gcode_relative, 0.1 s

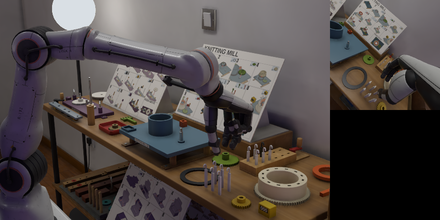R 549 -292 144, 4 2 -100, 97 22 4, 35, tips 21 38 177, 34 95 178, 9 95 178, -14 57 94, -30 55 84. Base. Camera -291 -1229 638, 54 79 -30, 82 -57 -2

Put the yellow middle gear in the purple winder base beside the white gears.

G91 G1 X-2.7 Y-18.3 Z-10.7 A0.1 B-0.1 C-1.8 S35.7
